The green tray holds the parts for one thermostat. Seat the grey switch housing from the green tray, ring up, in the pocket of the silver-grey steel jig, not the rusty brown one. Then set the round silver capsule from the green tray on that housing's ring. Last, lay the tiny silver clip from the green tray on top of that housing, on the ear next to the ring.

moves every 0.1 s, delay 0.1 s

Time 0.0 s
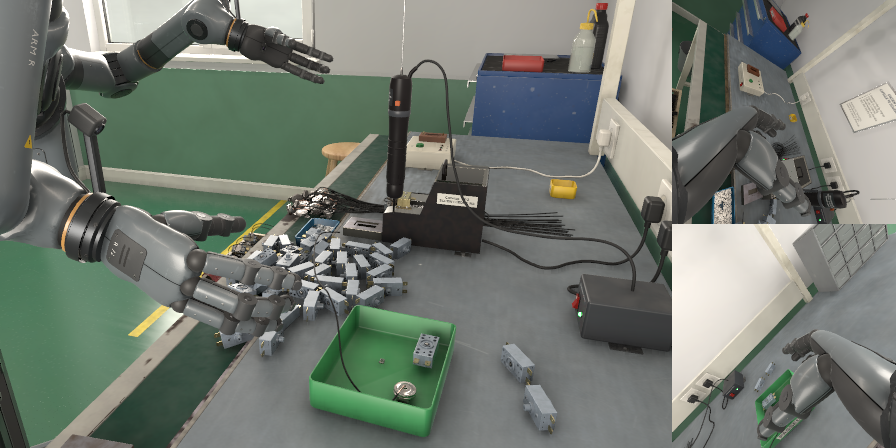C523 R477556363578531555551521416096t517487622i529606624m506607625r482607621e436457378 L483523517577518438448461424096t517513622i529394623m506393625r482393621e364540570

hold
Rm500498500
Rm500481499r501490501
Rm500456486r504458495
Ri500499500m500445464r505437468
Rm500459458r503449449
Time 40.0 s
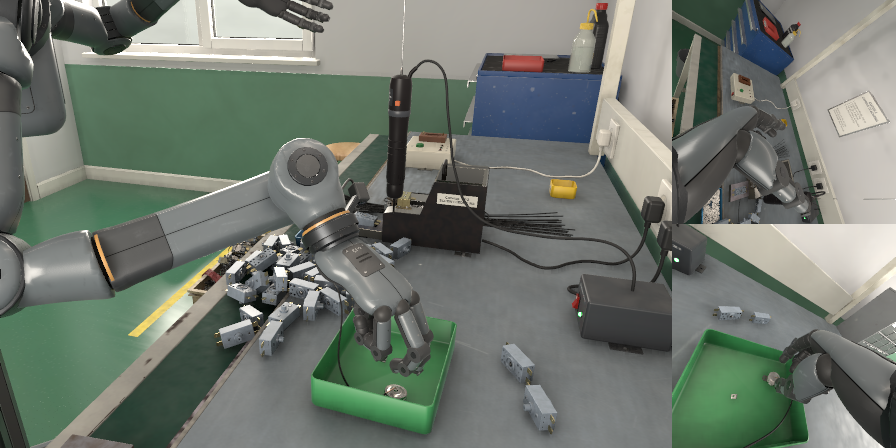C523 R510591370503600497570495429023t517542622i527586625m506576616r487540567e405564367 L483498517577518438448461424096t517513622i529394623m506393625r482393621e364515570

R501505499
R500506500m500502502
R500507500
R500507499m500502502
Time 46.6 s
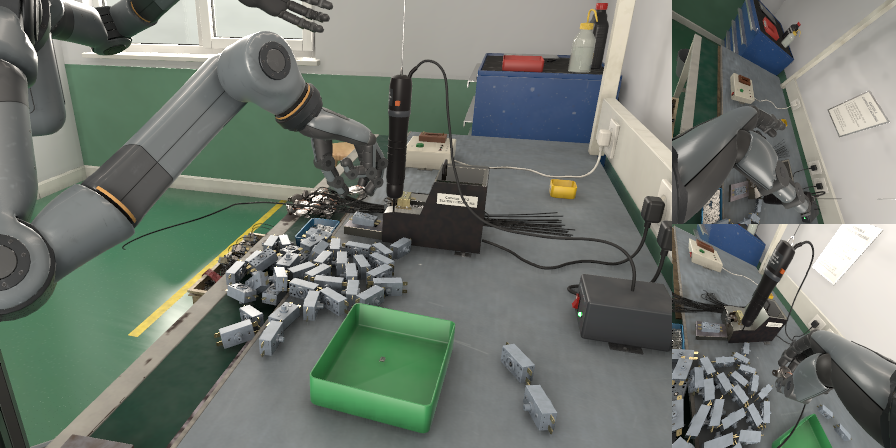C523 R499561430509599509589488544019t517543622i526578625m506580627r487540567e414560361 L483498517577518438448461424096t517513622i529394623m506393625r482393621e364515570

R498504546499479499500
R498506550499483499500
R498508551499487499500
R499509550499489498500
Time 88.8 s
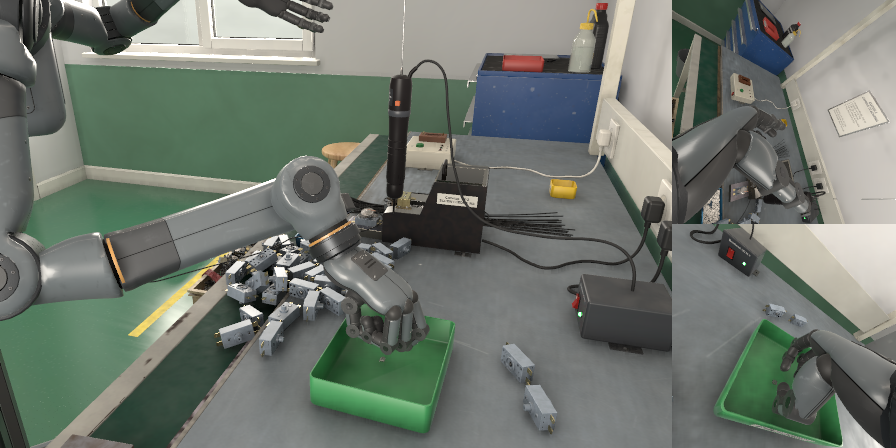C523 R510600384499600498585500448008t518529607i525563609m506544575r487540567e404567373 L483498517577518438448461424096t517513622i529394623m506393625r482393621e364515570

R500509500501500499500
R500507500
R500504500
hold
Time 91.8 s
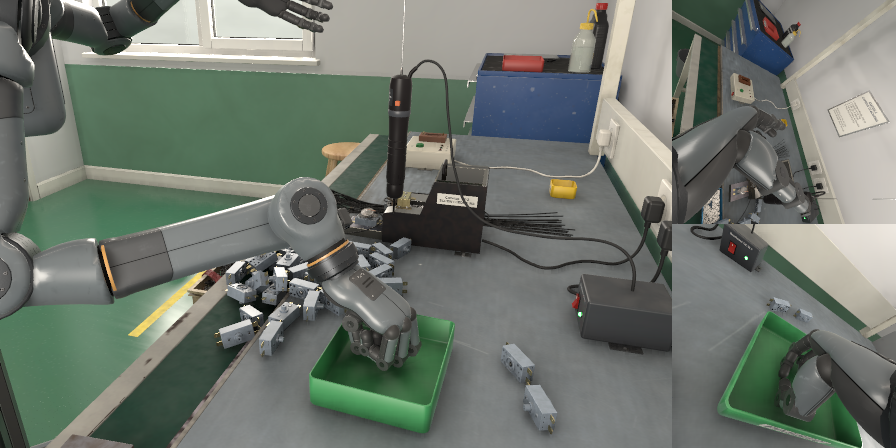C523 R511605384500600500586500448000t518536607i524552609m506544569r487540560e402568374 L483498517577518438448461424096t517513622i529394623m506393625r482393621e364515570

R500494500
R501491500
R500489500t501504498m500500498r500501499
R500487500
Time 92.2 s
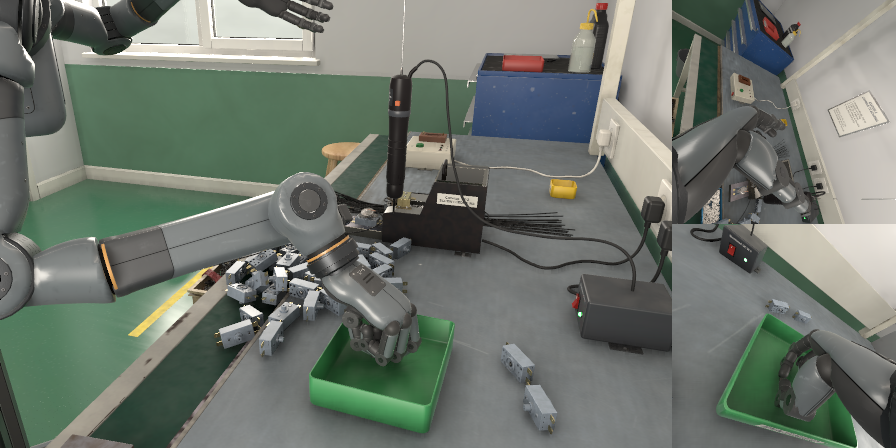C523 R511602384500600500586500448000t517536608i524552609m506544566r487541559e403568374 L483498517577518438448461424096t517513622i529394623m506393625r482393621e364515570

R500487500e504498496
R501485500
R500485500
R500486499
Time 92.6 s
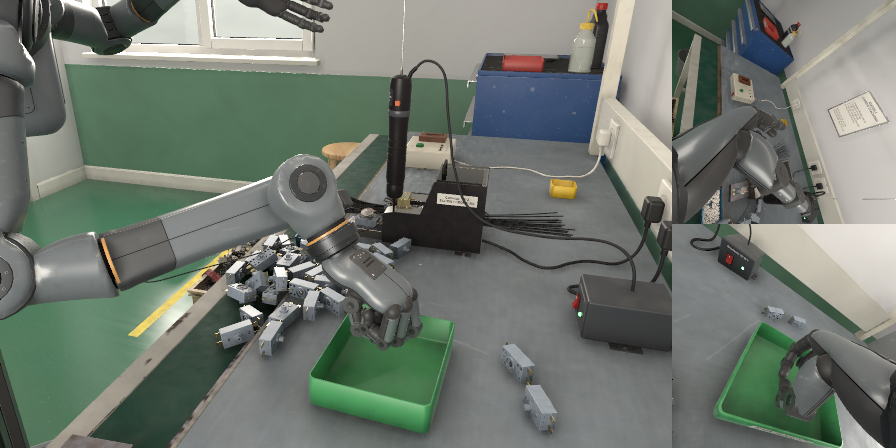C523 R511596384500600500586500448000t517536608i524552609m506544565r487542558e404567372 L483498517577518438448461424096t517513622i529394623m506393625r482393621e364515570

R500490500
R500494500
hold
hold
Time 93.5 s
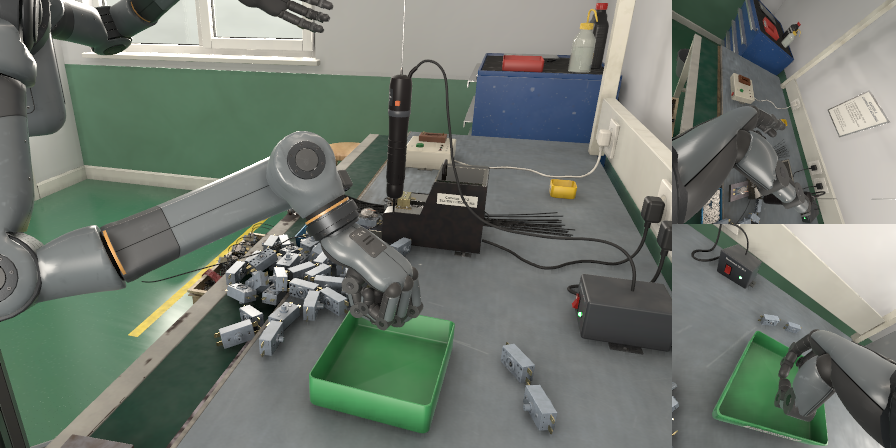C523 R510591385500600500586500448000t517536608i524552609m506544565r487542558e405567373 L483498517577518438448461424096t517513622i529394623m506393625r482393621e364515570

R491476536493493495500
R490480548490489492500e501500500
R488483555487486490500e504499498
R488485556486485489500e508499500
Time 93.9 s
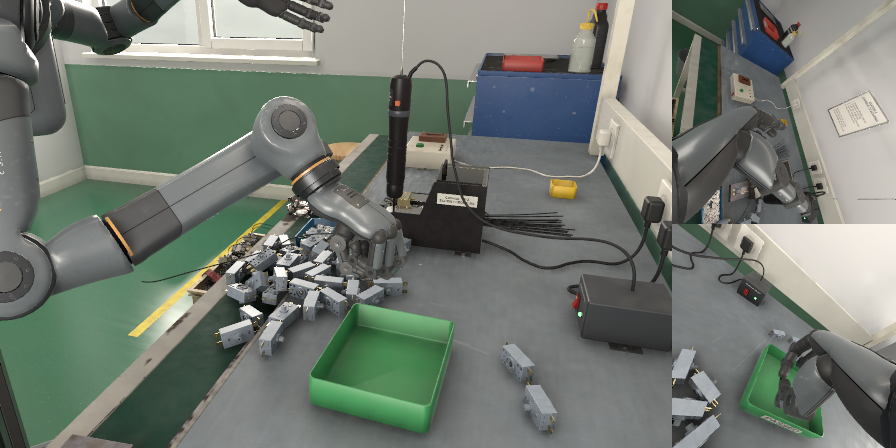C523 R506580402509599489590487459000t517536608i524552609m506544565r487542558e407567374 L483498517577518438448461424096t517513622i529394623m506393625r482393621e364515570

R489486556486485490500e511500504
R489486556486485490500e516500507
R489487556487485489500e519500509
R489489556487484490500e520501511
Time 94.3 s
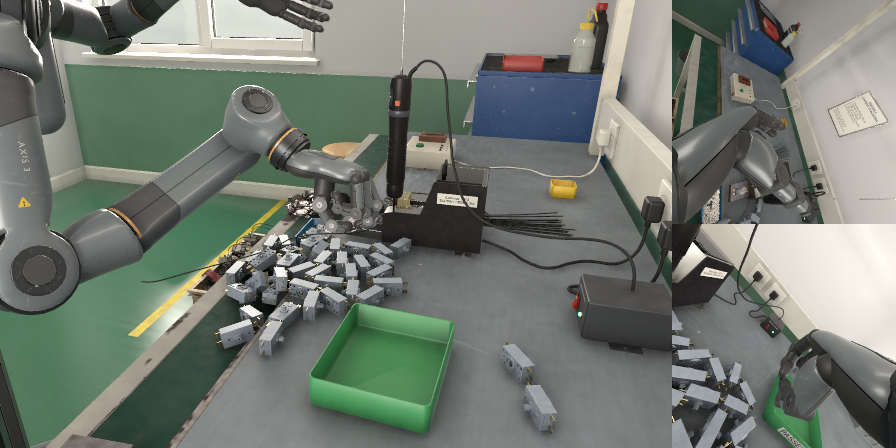C523 R502574426529592472593466485000t517536608i524552609m506544565r487542558e414567377 L483498517577518438448461424096t517513622i529394623m506393625r482393621e364515570

R491492556489482492500e520500514
R493498556492481496500e519500515
R496506555495479500500e517499513
R499513553498477504500e515499512
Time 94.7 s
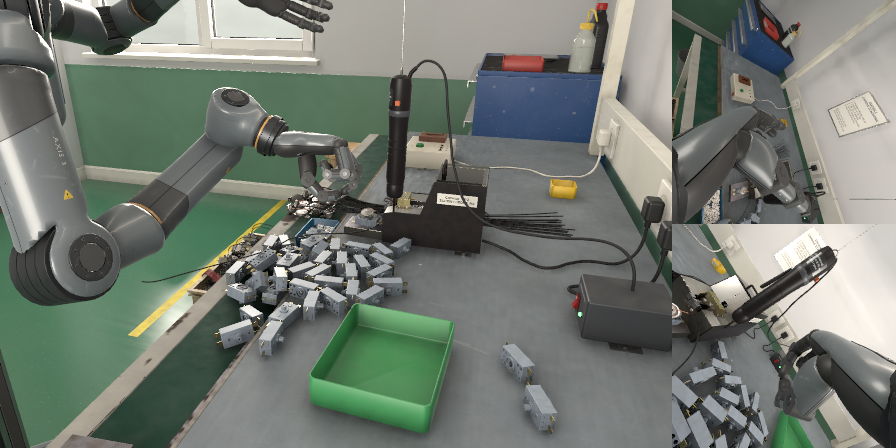C523 R499571450546583469589457515000t517536608i524552609m506544565r487542558e422567383 L483498517577518438448461424096t517513622i529394623m506393625r482393621e364515570

R502518552500476507500e514498511
R503520551501476509500e515497512
R505521551502477509500e517496514
R508521548502480507500e518496517
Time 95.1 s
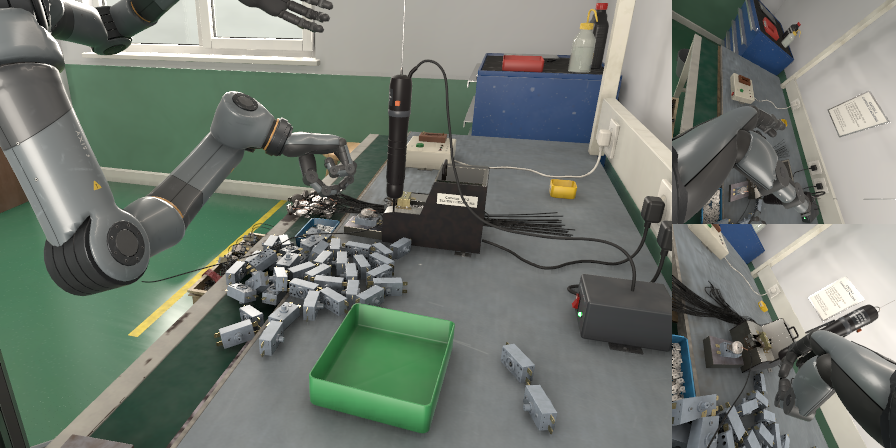C523 R500577470547586481583464542000t517536608i524552609m506544565r487542558e427567387 L483498517577518438448461424096t517513622i529394623m506393625r482393621e364515570

R512520540501487505500e516496520
R515518530e512497521
R514514519
R509509511
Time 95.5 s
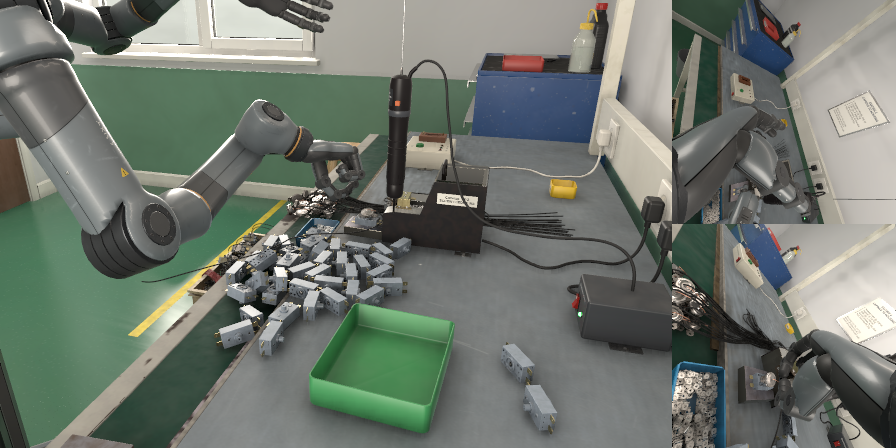C523 R505587489544590490576469557000t517536608i524552609m506544565r487542558e435565397 L483498517577518438448461424096t517513622i529394623m506393625r482393621e364515570

R505504505
hold
hold
hold
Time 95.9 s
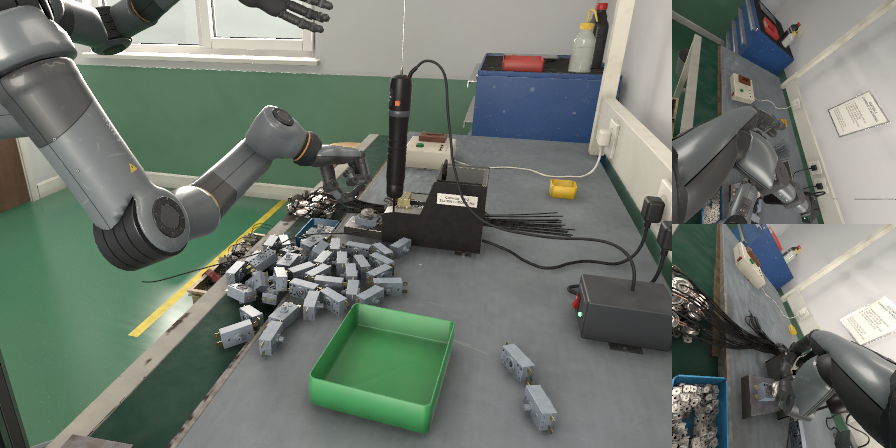C523 R507588491543590491576469557000t517536608i524552609m506544565r487542558e435565398 L483498517577518438448461424096t517513622i529394623m506393625r482393621e364515570

R502505499
R504510499
R505512500
R504512500
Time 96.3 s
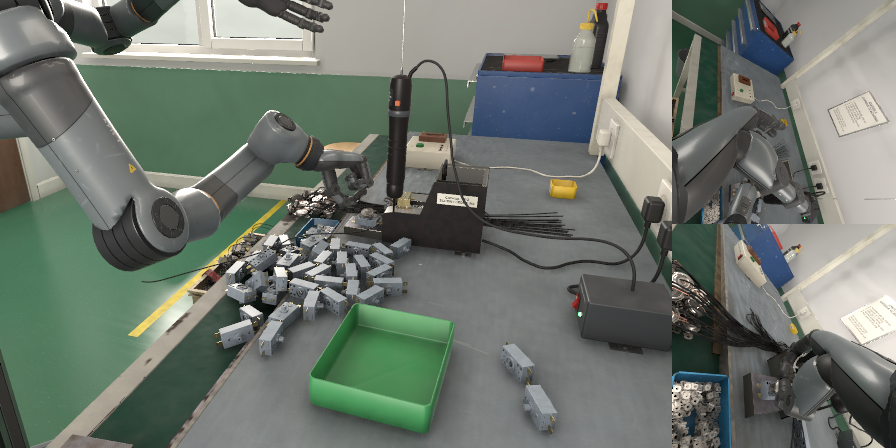C523 R508592491543590491576469557000t517536608i524552609m506544565r487542558e435565398 L483498517577518438448461424096t517513622i529394623m506393625r482393621e364515570

R503511500
R503509499t502505497i500497498
R502507499
R501505499
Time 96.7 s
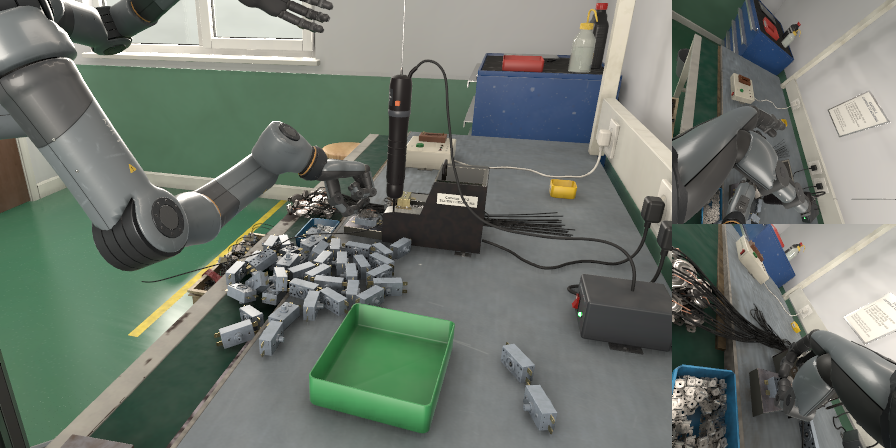C523 R510595491543590491576469557000t518536608i524552609m506544565r487542558e435565399 L483498517577518438448461424096t517513622i529394623m506393625r482393621e364515570

hold
R500501500
hold
hold
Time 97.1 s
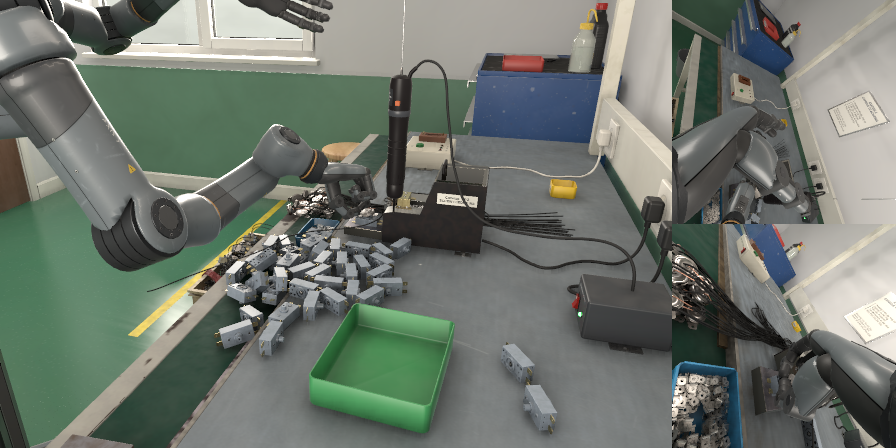C523 R510597491543590491576469557000t518536607i524552609m506544565r487542558e435565398 L483498517577518438448461424096t517513622i529394623m506393625r482393621e364515570

hold
hold
hold
hold
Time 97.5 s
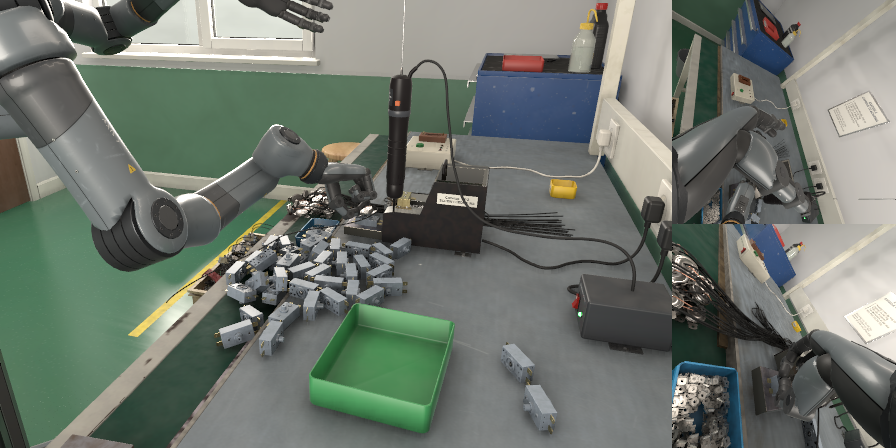C523 R510597491543590491576469557000t518536607i524552609m506544565r487542558e435565398 L483498517577518438448461424096t517513622i529394623m506393625r482393621e364515570

hold
hold
hold
hold
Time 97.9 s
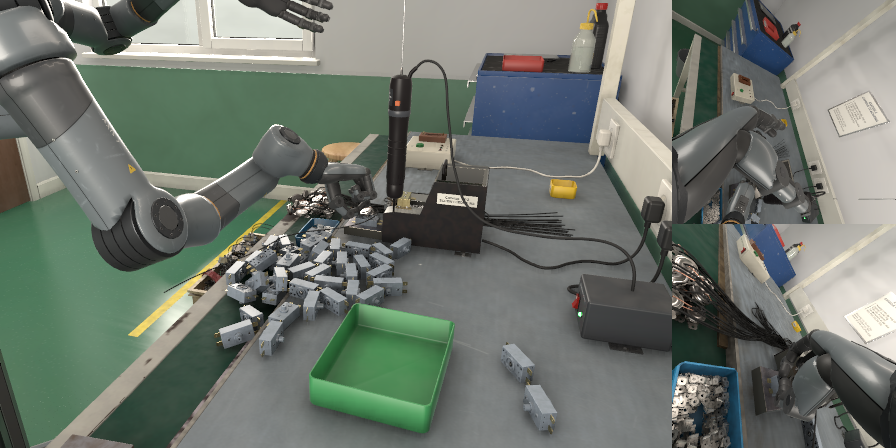C523 R510596491543590491576469557000t518536607i524552609m506544565r487542558e435565398 L483498517577518438448461424096t517513622i529394623m506393625r482393621e364515570

hold
hold
hold
hold
R500498500
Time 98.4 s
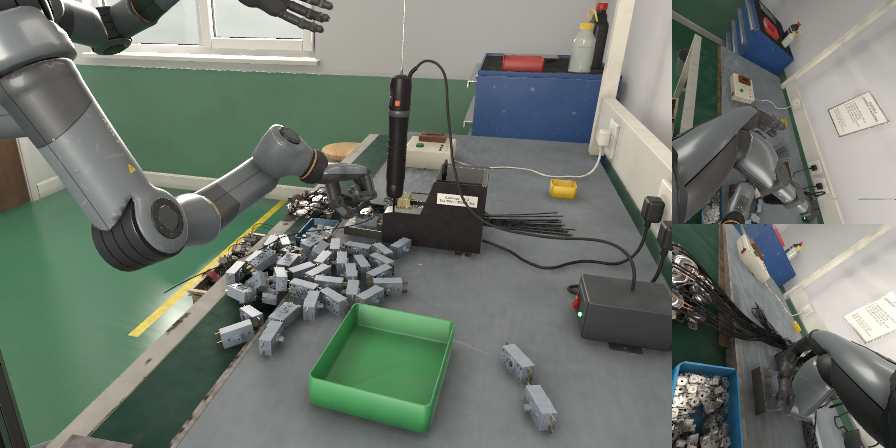C523 R510596491543590491576469557000t518536607i524552609m506544565r487542558e435565398 L483498517577518438448461424096t517513622i529394623m506393625r482393621e364515570

R499496500
R498494501
R497492501
R496489501
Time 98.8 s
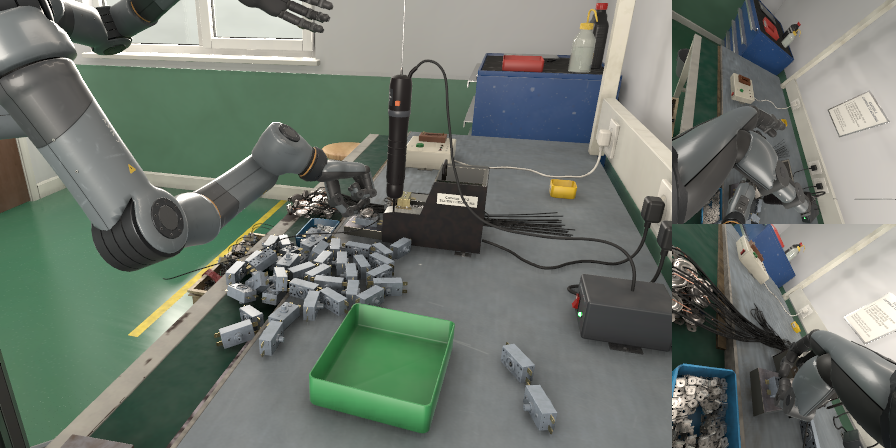C523 R509595491543590491576469557000t518536607i524552609m506544565r487542558e435565399 L483498517577518438448461424096t517513622i529394623m506393625r482393621e364515570

R495486502
R494488502
R495490502
R497495500
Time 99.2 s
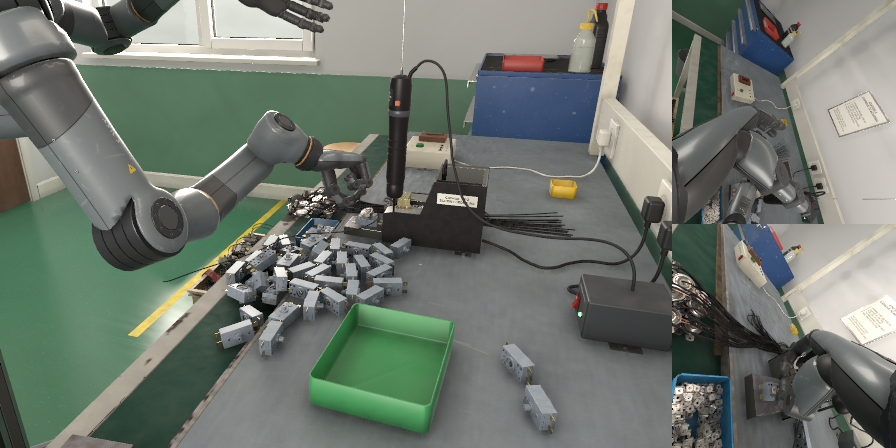C523 R507590492543590491576469557000t518536607i524552609m506544565r487542558e434565399 L483498517577518438448461424096t517513622i529394623m506393625r482393621e364515570

hold
hold
hold
R497497496
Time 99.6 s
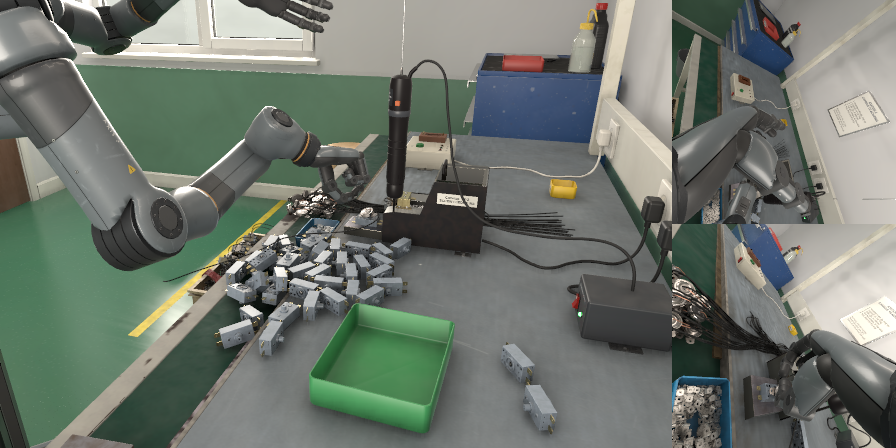C523 R507589492543590491576469557000t518536607i524552609m506544565r487542558e434565399 L483498517577518438448461424096t517513622i529394623m506393625r482393621e364515570

R493493491e499500489
R488487481
R484483472500503499500
R486481460500511497500
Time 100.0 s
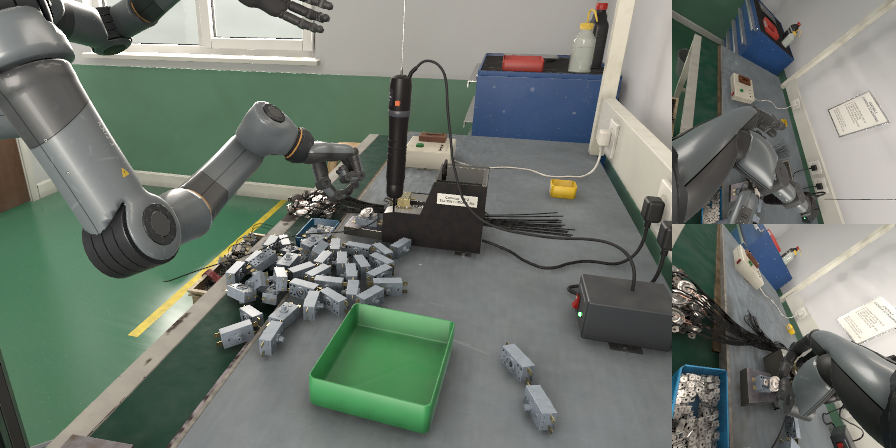C523 R502584484543590491577469556000t518536607i524552609m506544565r487542558e432566392 L484498517576518438448461424096t517513622i529394623m506393625r482393621e364515570

R490481450499518495500
R494483445499522494500
R496483444499524493500e483502484
R496483444499525493500t501504498e486501487
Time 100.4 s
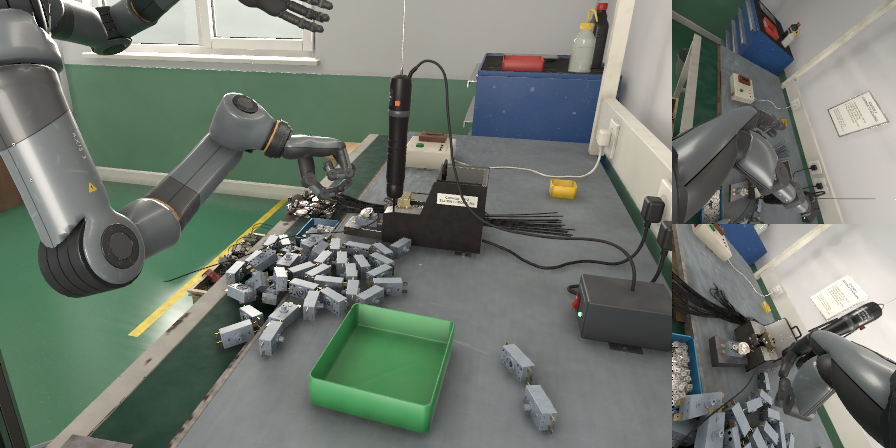C523 R498576461546586477587462531000t518536607i524552609m506544565r487542558e423567384 L483498517576518438448461424096t517513622i529394623m506393625r482393621e364515570

R497484444499525494500e486501489
R500488443500524496500e485501489
R503493442503524498500e484500488
R508504442508521504500e482499487
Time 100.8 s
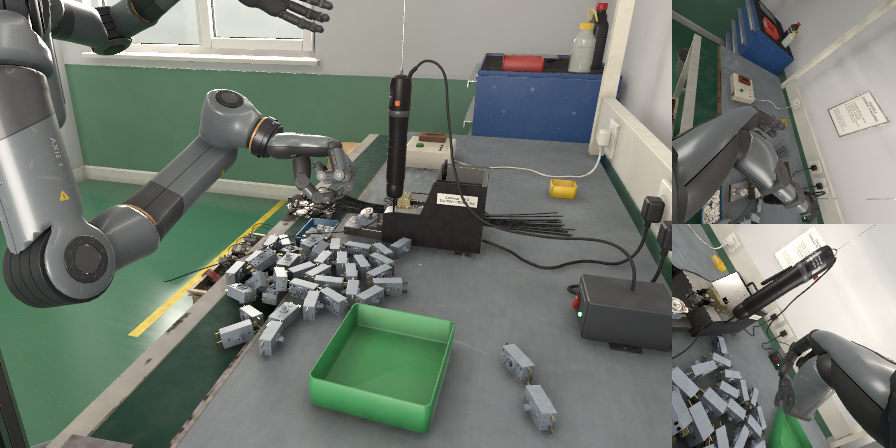C523 R498571439542584464590457504000t518536607i524552609m506544565r487542558e418568379 L483498517576518438448461424096t517513622i529394623m506393625r482393621e364515570

R514514442513517509500e480499486
R517520443516515511500e480499489
R517521443517515511500e483500493
R517521443517515512500e487500496
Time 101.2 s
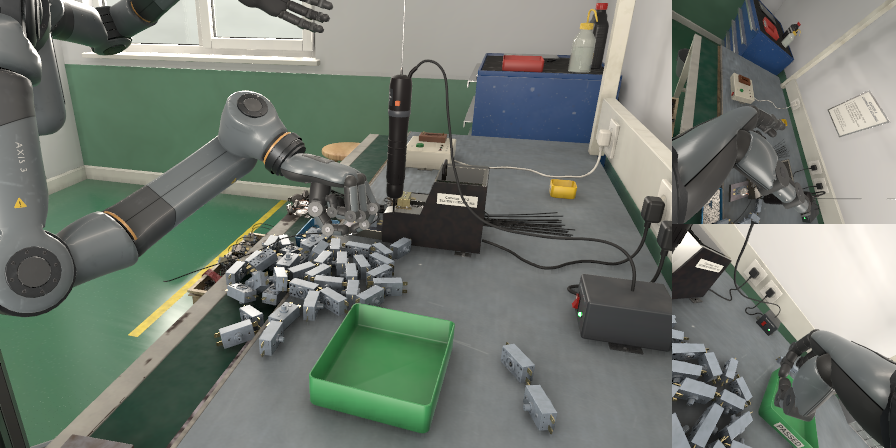C523 R503578412520595477592474470000t518536607i524552609m506544565r487542558e408567373 L483498517576518438448461424096t517513622i529394623m506393625r482393621e364515570

R517522444517514512500e493500499
R515523450515512510500
R513524456512510508500
R509526465507506505500
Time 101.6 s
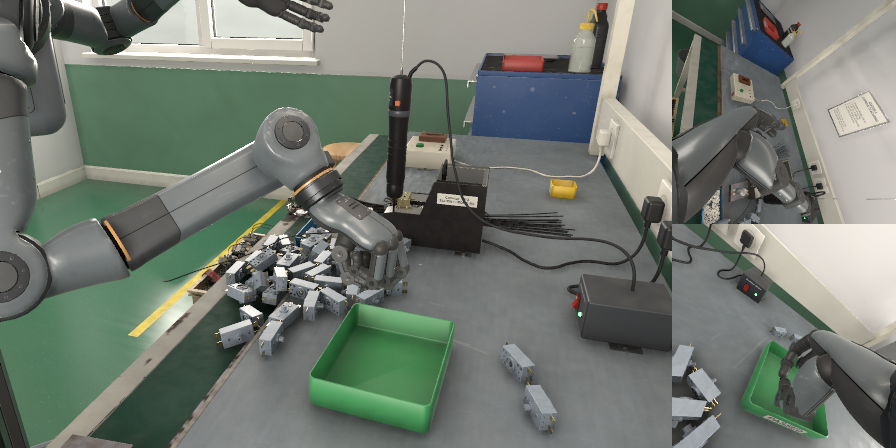C523 R509588391502600497587497451000t518536607i524552609m506544565r487542558e406567373 L483498517577518438448461424096t517513622i529394623m506393625r482393621e364515570

R505527476503503502500
R502526485
R501522492
R501518497
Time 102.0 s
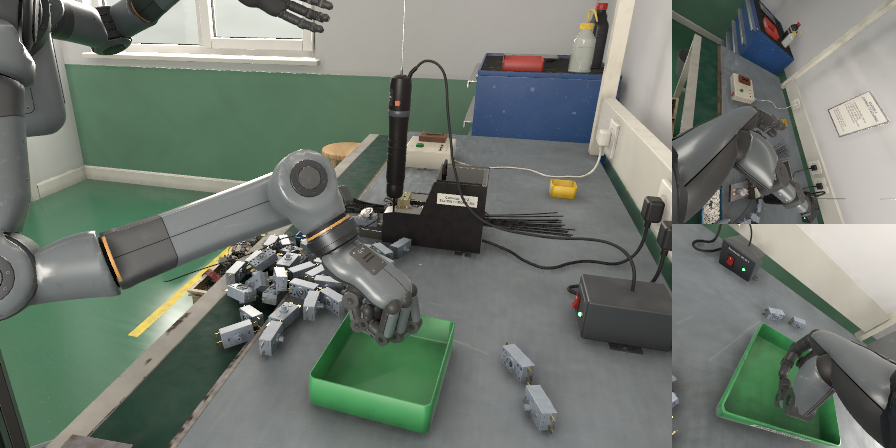C523 R510599384500600500586500448000t518536607i524552609m506544565r487542558e404567372 L483498517577518438448461424096t517513622i529394623m506393625r482393621e364515570

R500515499
R500511500
R500508500
hold
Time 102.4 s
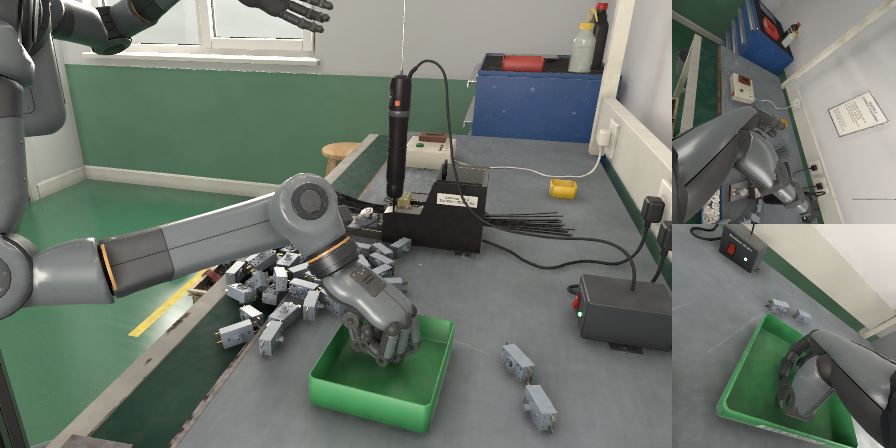C523 R511604383500600500586500448000t518536607i524552609m506544565r487542558e403567373 L483498517577518438448461424096t517513622i529394623m506393625r482393621e364515570

hold
hold
Rt501502499i500498498
Rt500501500i500499500
Rt500499500i500501500
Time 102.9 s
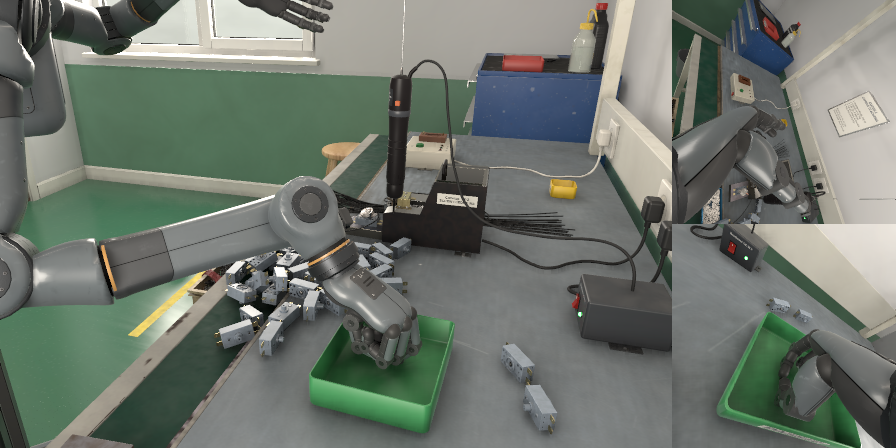C523 R511604384500600500586500448000t518536607i524552609m506544565r487542558e403567373 L483498517577518438448461424096t517513622i529394623m506393625r482393621e364515570

Rt500498500i500502500
Rt500497500i500503500
Rt500495500i501507500m500499504r500499503
Rt500497500m500500506r500499505
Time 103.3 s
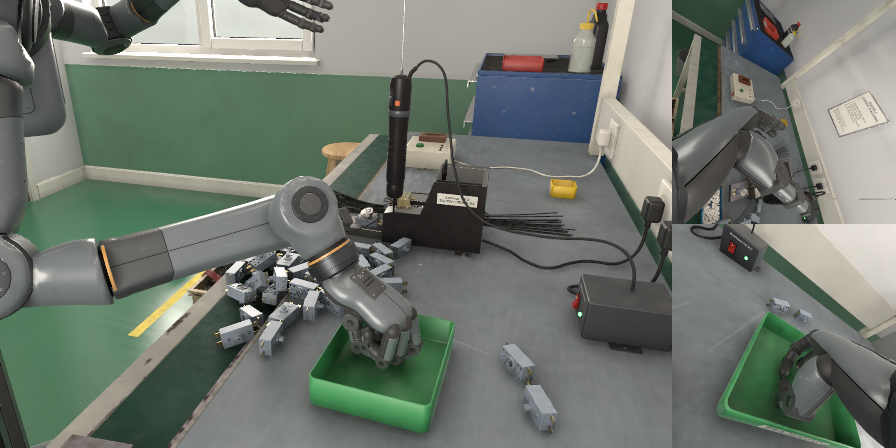C523 R511604384500600500586500448000t518534607i525554609m506544565r487542558e403567373 L483498517577518438448461424096t517513622i529394623m506393625r482393621e364515570

Rt499499500m500499507r500499506
Rm500500506r500499505
hold
Rm500501502r500500502
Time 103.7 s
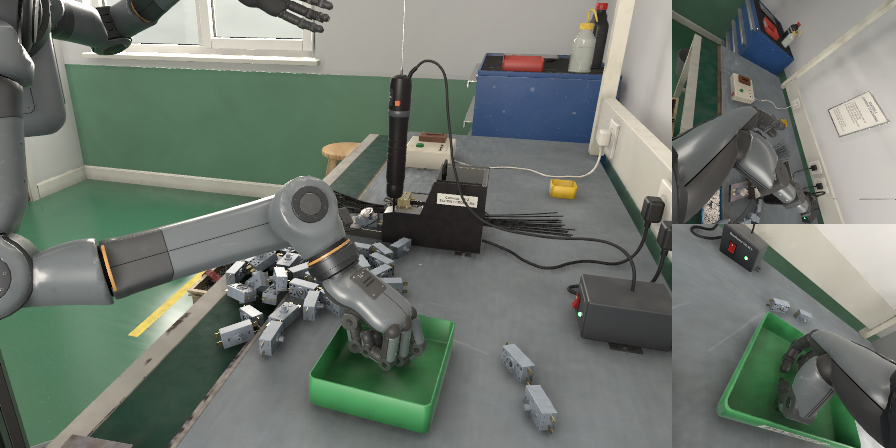C523 R511604384500600500586500448003t517532607i525560609m506543573r487540565e403567373 L483498517577518438448461424096t517513622i529394623m506393625r482393621e364515570

hold
hold
R500495500
R499488500e502498496
R499481501e504498496
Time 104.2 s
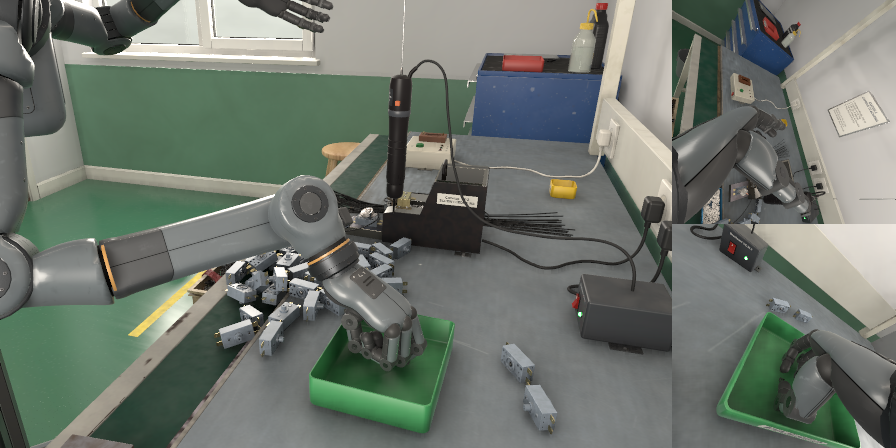C523 R511603384500600500586500448004t517532607i525560609m506544574r487541566e403567372 L483498517577518438448461424096t517513622i529394623m506393625r482393621e364515570

R499475503e506499497
R500468505e509499499
R500465506e511499500
R499471506
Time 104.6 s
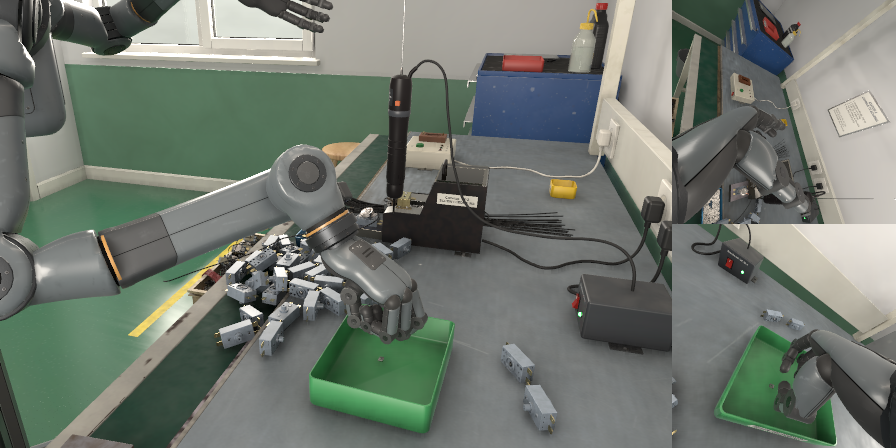C523 R510593385500600500586500448004t517532607i525560609m506544574r487541566e405567371 L483498517577518438448461424096t517513622i529394623m506393625r482393621e364515570

R499482503
R500491501
hold
hold
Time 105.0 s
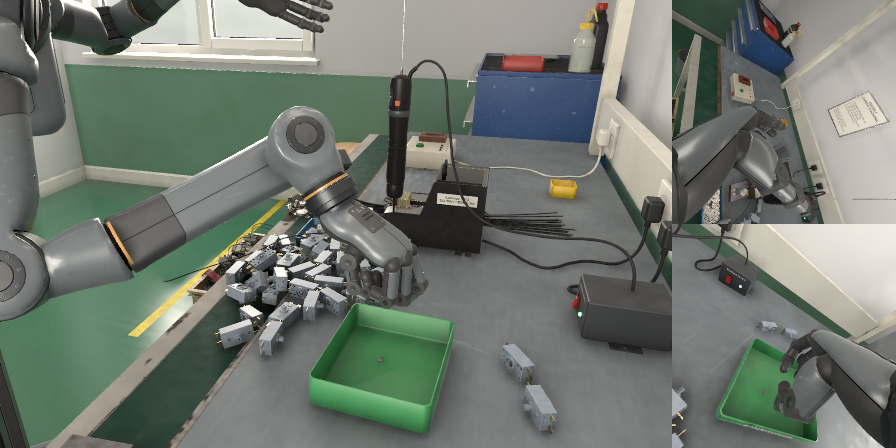C523 R510584386500600500586500448004t517532607i525560609m506544574r487541566e408566371 L483498517577518438448461424096t517513622i529394623m506393625r482393621e364515570

hold
Rt500499501i500502502m500500501
Rt500493507i501511510m500501512
Rt500479515i502528516m500515534
Rt500467514i503538511m500537545
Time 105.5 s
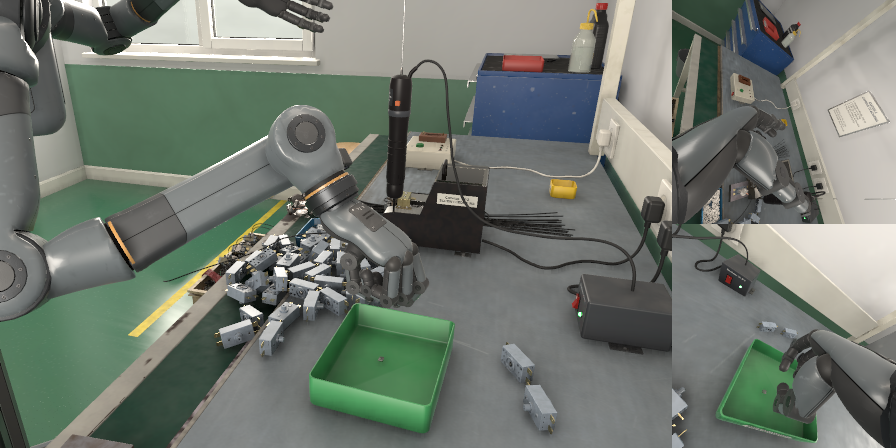C523 R510584386500600500586500448019t517524616i526573621m506545590r487541566e408566371 L483498517577518438448461424096t517513622i529394623m506393625r482393621e364515570

Rt501468508i503532503m500557535
Rt500475500i502516499m500542517
Rt500487498i501506499m500526502
Rm500512499
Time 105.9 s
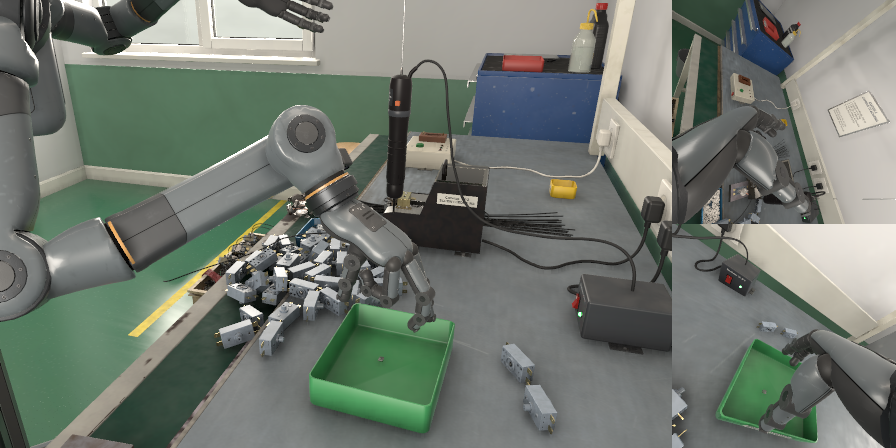C523 R510584386500600500586500448096t517489622i529605624m506600626r487541566e408566371 L483498517577518438448461424096t517513622i529394623m506393625r482393621e364515570

hold
R499499502t500505502i499495501m500494500
R498496506t500511502i499489501m500489500
R496492515t500512501i499490500m500489500
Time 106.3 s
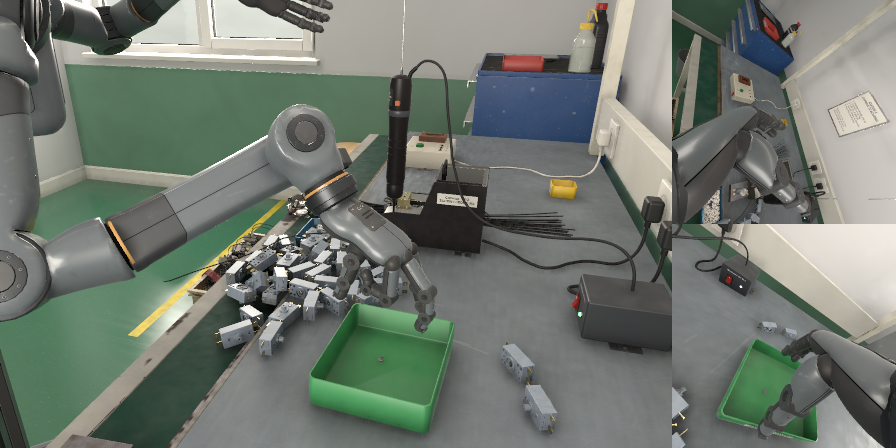C523 R510584387500600500586500448090t517492623i528598626m506599625r487541566e408566372 L483498517577518438448461424096t517513622i529394623m506393625r482393621e364515570

R494487525t500511501i499493499m500489500
R491484535498497498500t500507500i499493499m500489500
R490482544493492495500i499490500m500488500e506501504
R489483549489488492500t500503498i499489500m500488500e507499500
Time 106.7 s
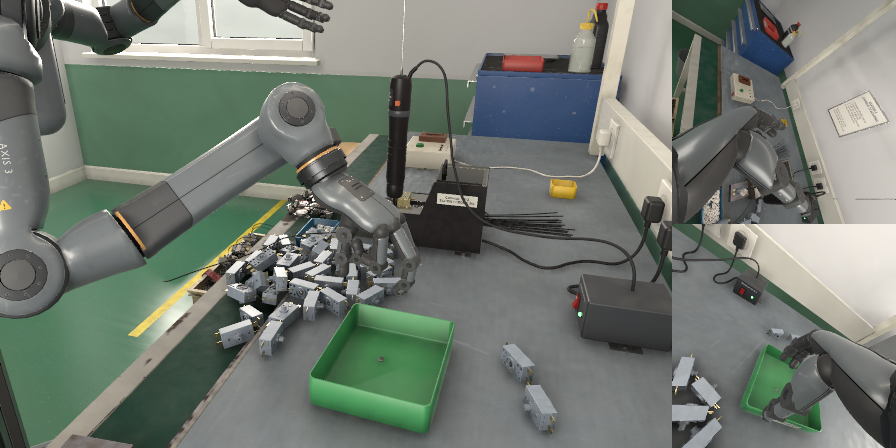C523 R507577401504600495588494453066t517504624i527586625m506585625r487541566e411567375 L483498517577518438448461424096t517513622i529394623m506393625r482393621e364515570

R489485551487486490500t500508500i499489500m500488500e509498499
R489487552487485490500t500511500i499489500m500487500e512498500
R489487552487484490500t500511500i499488500m500487500
R489487551486484490500t500509500i499488500m500494500
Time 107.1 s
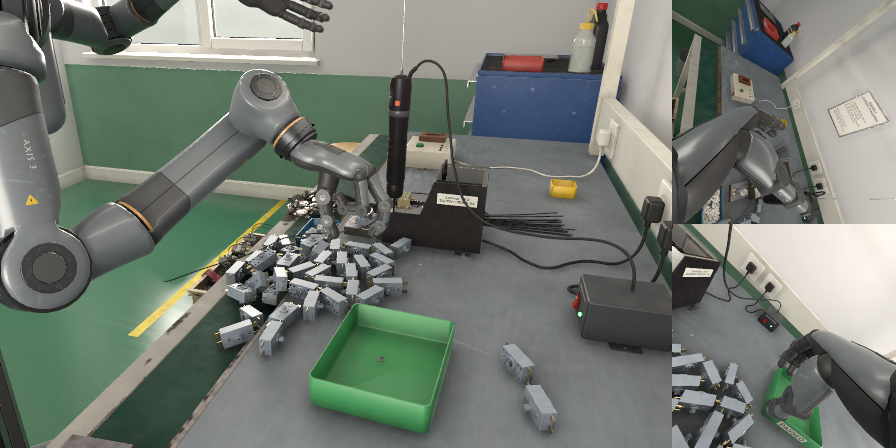C523 R503572420519596480593476473044t517512624i526574625m506571625r487541566e414567375 L483498517577518438448461424096t517513622i529394623m506393625r482393621e364515570

R489488552486483490500t500510500i499493500m500494500
R490491552488482492500t500511500i500496500
R492495551492481497500t500505499i500498499m500498499e520498513
R496501550497480503500t500506498i500495498m500496498r500500499e519498515
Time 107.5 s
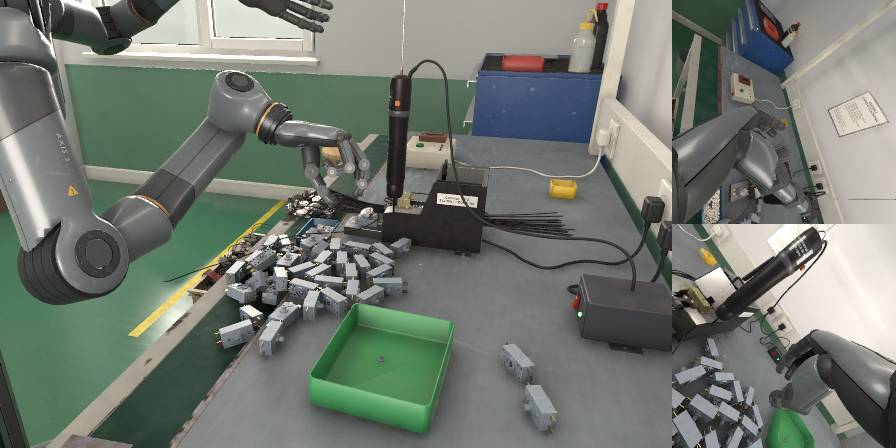C523 R499567445539587469592461507023t517525624i525564625m506564625r487541566e425566381 L483498517577518438448461424096t517513622i529394623m506393625r482393621e364515570

R500507549501478510500t500502500i500499500m500500499r500500501
R502511548504478514500t500503500m500501500
R503513547505478516500t500503501i500502501r500500501
R505514545505479517500t501507498i500497499m500497499r500500499
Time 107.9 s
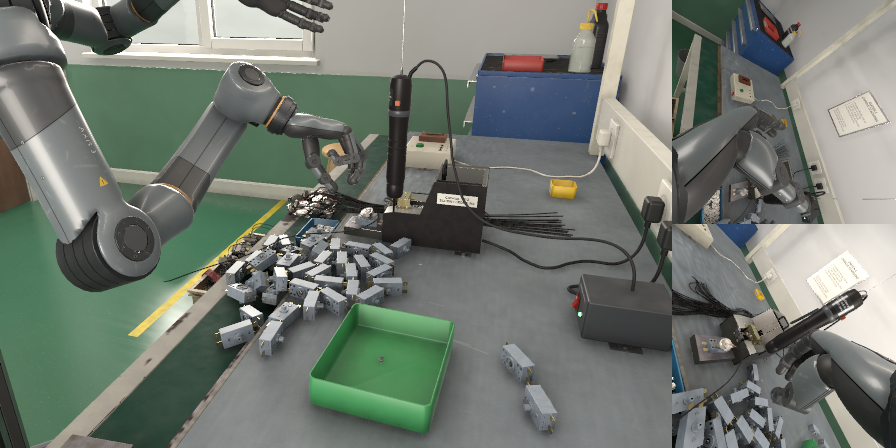C523 R499571466531594483591477535019t517528623i525563625m506564624r487541567e431566389 L483498517577518438448461424096t517513622i529394623m506393625r482393621e364515570

R508515542506481516500t500501500i500501500m500500501r500500499
R513515536506485514500i500501500
R519515528505489512500t499498501
R522515520504493510500
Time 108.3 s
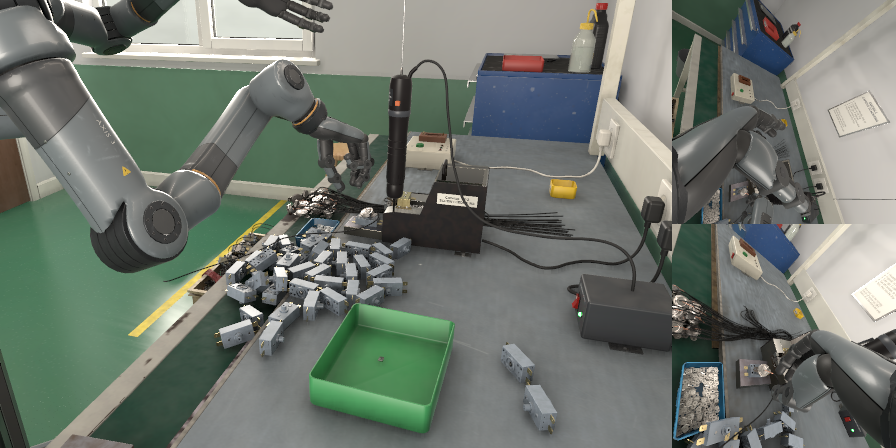C523 R504578483514599494583492555017t517530623i525563625m506563625r487540566e437564398 L483498517577518438448461424096t517513622i529394623m506393625r482393621e364515570

R521516514504497507500
R516515509503499504500
R511513505
R505509501
